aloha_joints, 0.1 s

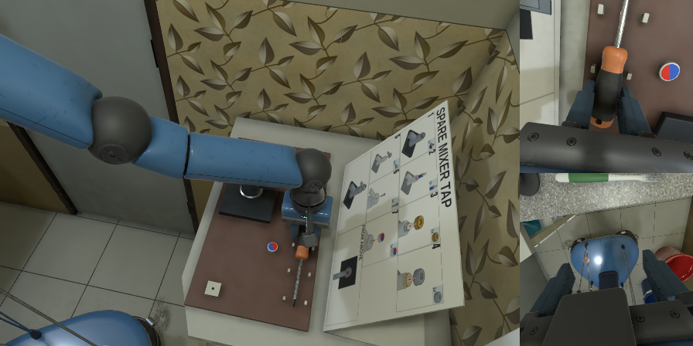R joints -20 9 105 0 -113 20, 454 -81 141, 0 0 -100, 0 -100 0, 94. L joints 14 40 35 2 -70 72, 638 354 28, 9 -1 -100, -99 6 -9, 33. Torso joints 803. Base. Camera 583 -70 786, -7 60 -80, 99 16 3
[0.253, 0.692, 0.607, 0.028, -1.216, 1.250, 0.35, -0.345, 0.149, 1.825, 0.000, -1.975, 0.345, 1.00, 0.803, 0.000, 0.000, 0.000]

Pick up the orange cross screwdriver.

[0.253, 0.663, 0.703, 0.019, -1.285, 1.254, 0.30, -0.345, 0.148, 1.827, 0.000, -1.975, 0.345, 1.00, 0.803, 0.000, 0.000, 0.000]
